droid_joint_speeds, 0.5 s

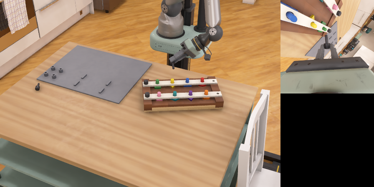R joints -66 30 -25 114 -46 63 11, 451 176 159, 41 -70 -59, 72 -16 68, 20. Torso joints 479. Camera 1871 694 1098, -72 -35 -60, -43 90 -1

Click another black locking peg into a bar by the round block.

[-0.08, 0.20, 0.21, -0.30, 0.05, 0.41, -0.55, 1.00, 0.000]
